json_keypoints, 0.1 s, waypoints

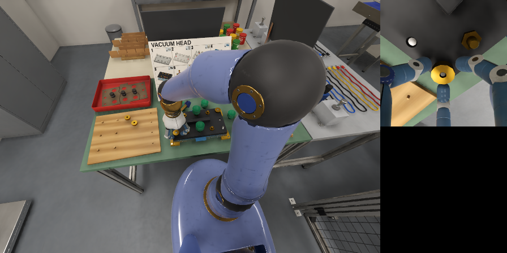R 349 154 63, 1 0 -100, -97 -25 -1, 35, tips 0 -25 146, 22 13 147, -23 13 146. Base. Head -9 57. Camera 9 141 635, 53 -8 -84, -15 -99 0
{"arm": {"points": [348.0, 153.6, 183.4, 375.5, 160.5, 63.6, 321.9, 146.9, 63.2], "thumb": [0.0, -25.5, 146.3], "index": [22.3, 12.7, 146.7], "middle": [-22.5, 12.7, 146.3]}, "base": [0.0, 0.0, 0.000], "head": [-0.150, 1.001]}

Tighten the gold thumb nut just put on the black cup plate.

{"arm": {"points": [348.2, 153.6, 183.6, 368.5, 158.5, 63.7, 329.3, 148.8, 63.5], "thumb": [0.0, -21.5, 146.3], "index": [17.3, 10.6, 146.7], "middle": [-15.4, 9.0, 146.3]}, "base": [0.0, -0.5, 0.000], "head": [-0.149, 0.999]}
